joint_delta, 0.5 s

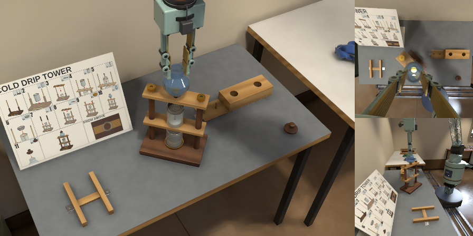R joints -1 29 86 0 64 36, 832 18 378, 0 0 -100, -57 -82 0, 47. Torso joints 27. Base. Camera 300 893 1275, 35 -58 -74, -84 -54 3

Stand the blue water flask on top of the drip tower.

R500504508500488500491 B500500500
